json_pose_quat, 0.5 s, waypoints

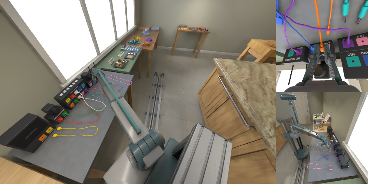R 909 -193 103, 49 7 -87, -15 99 -1, 12. Base. Camera 7 109 805, 45 -52 -73, -76 -65 0
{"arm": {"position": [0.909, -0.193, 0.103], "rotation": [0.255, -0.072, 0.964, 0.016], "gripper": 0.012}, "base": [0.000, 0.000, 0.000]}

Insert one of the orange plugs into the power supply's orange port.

{"arm": {"position": [0.848, -0.074, 0.143], "rotation": [0.258, -0.130, 0.957, 0.033], "gripper": 0.000}}
